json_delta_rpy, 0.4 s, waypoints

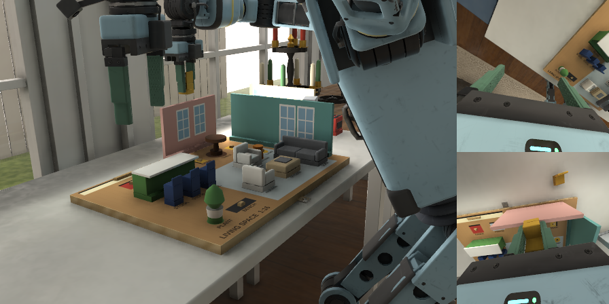R 506 -218 197, 0 0 -100, -34 -94 0, 30. L 385 376 269, 0 1 -100, 0 -100 -1, 110. Base. Camera 136 962 393, 20 -93 -30, -98 -21 -3

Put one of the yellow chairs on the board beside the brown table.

{"right": {"position": {"x": -39.6, "y": -14.1, "z": -0.7}, "rotation": {"roll": 0.0, "pitch": 0.2, "yaw": 29.7}, "grip": 0.18}, "left": {"position": {"x": -0.1, "y": 0.1, "z": 0.2}}}
